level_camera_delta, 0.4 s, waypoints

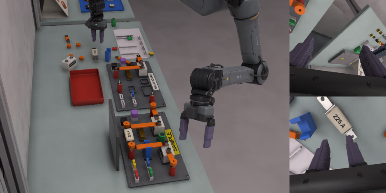R -217 1001 1787, 0 100 0, -96 0 29, 34. L 209 861 872, -7 86 -51, 67 -34 -66, 94. Base. Camera 1098, 3 61 79, 100 -5 0

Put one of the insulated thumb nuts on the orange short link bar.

R372547580500534500500 L500500500 B500500500
